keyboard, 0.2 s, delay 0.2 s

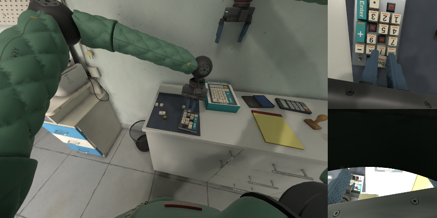R 326 140 637, 0 100 0, 99 0 11, 110. L 134 400 404, -10 98 -20, -91 -1 41, 15. Camera 465, 0 70 71, 100 0 0

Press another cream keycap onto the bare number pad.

L> d1 w1 x5
